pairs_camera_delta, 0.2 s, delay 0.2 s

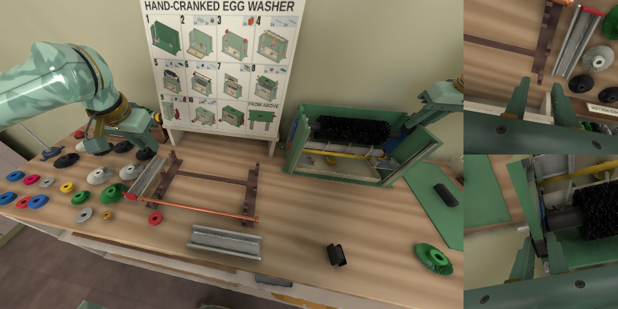R 539 -89 452, 5 48 87, -98 -13 13, 18. L -230 -24 421, 5 48 87, -98 -13 13, 31. Base. Head 11 45. Camera 453, 0 -71 -71

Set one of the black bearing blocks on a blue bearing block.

R: position x=+0 y=+0 z=+1 rotation rx=+0.0 ry=+0.0 rz=-0.1 grip=+17 | L: position x=+0 y=+0 z=+0 | base forward=+0 left=+0 turn_left=+0.0
